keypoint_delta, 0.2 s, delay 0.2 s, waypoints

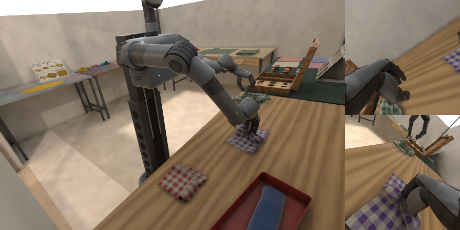R 334 537 741, 1 100 1, 62 -2 78, 0, tips 17 36 123, 24 52 125, 6 53 124, -13 48 121. L 425 415 1036, 18 98 -10, -87 21 44, 28, tips 17 -24 124, 26 -69 125, 6 -69 124, -15 -69 121. Base. Camera 1379, -5 47 88, 99 11 0

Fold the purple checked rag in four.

R499463500499499500499499500t503523491i499485493m500494497r500500500 L500500500504499498496501502t500500500i500500500m500500500r500500500
